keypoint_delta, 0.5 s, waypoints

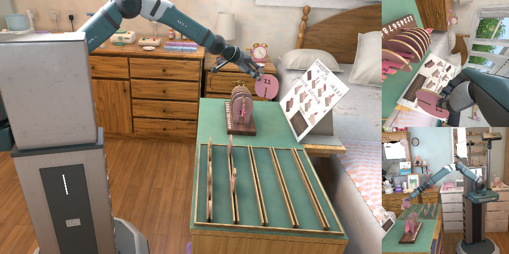R 295 431 1214, 71 62 -34, 45 -3 89, 1, tips 15 37 124, 20 53 126, 4 53 124. Base. Camera 706, 2 49 87, 100 -3 0

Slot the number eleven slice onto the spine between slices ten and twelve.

R500500501502500504498500496t502514495i500490496m500495497 B371484646
